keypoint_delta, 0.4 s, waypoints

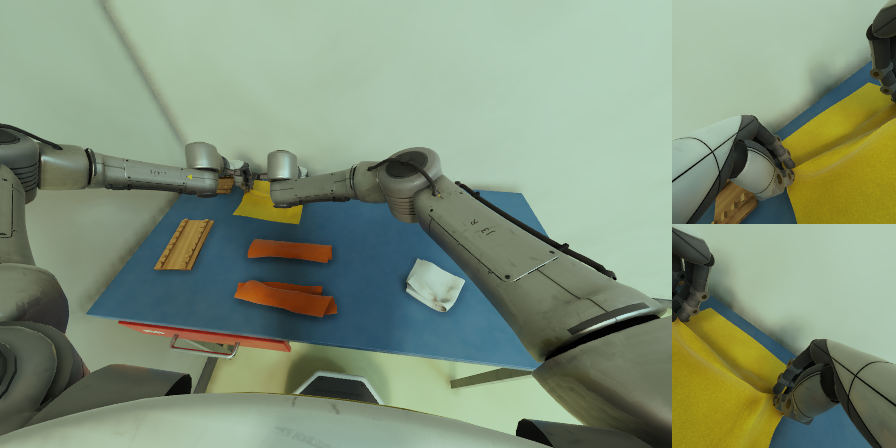R -139 558 600, 0 100 2, 14 -2 99, 0, tips 18 46 132, 25 60 135, 7 60 134, -11 56 131. L -331 560 636, 1 100 2, -14 2 -99, 0, tips 18 -47 132, 25 -61 135, 6 -59 134, -11 -57 132. Base. Head 6 50. Camera 737, 0 77 64, 100 0 0

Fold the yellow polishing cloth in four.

R500471502500499494501499503t500507497i499493497m500498499r500502500 L499470500500501496501501505t500492497i499507498m500502499r500499500 B501500500 E500500
